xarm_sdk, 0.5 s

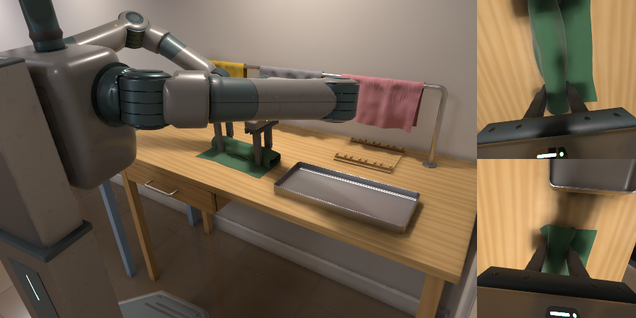R 545 -259 817, 0 0 -100, -98 21 0, 44. L 585 -78 817, 0 0 -100, -98 21 0, 44. Base. Camera -428 -751 1419, 75 46 -48, 48 -87 -8
right.set_servo_cartesian([545.2, -259.0, 816.6, 179.9, 0.2, -102.1])
right.set_gripper_position(290)
left.set_servo_cartesian([584.6, -78.4, 816.7, 179.9, -0.2, -102.1])
left.set_gripper_position(290)
base.move(0.0, 0.0, 0.0)

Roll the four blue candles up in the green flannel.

right.set_servo_cartesian([545.6, -259.0, 816.5, 179.9, 0.1, -101.9])
right.set_gripper_position(268)
left.set_servo_cartesian([584.8, -78.0, 816.4, 180.0, -0.2, -102.0])
left.set_gripper_position(270)
base.move(0.1, 0.0, 0.0)
